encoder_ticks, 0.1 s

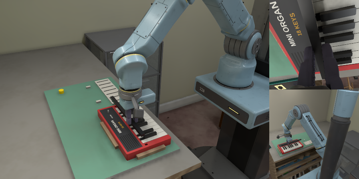R joints -13 44 -6 95 -6 48 80, 603 92 70, 0 1 -100, -100 -2 0, 11. Torso joints 524. Base. Camera 855 626 514, -39 -78 -49, -90 44 0
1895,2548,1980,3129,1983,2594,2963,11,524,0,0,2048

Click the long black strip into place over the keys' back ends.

1874,2553,1982,3128,1984,2589,2987,0,524,0,0,2048
